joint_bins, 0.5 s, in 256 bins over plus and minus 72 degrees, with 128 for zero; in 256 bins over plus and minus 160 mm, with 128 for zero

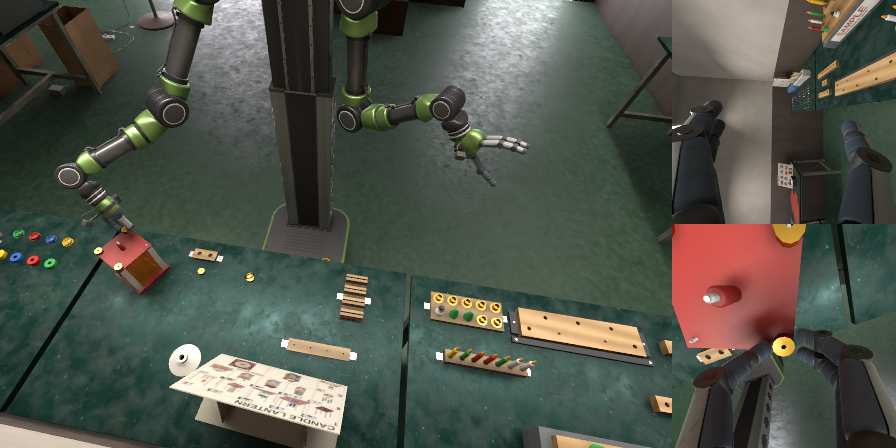R joints 41 27 54 36 -97 66, 512 -510 186, 0 -2 -100, -31 -95 2, 27, tips 0 -23 145, 12 21 147, -12 22 146. L joints 60 -5 132 0 -85 0, 340 663 512, 49 86 -14, -8 -12 -99, 126, tips 0 75 145, 12 -74 147, -12 -74 147. Torso joints 832. Base. Camera 1081 280 1176, -58 -6 -81, -14 99 3

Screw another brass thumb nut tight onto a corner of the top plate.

117 144 100 72 113 32 58 128 128 128 128 128 128 128 129 128 128 128 128 128 128 128 255 128 128 128 128 128 128 128 128 128 128 128 128 128
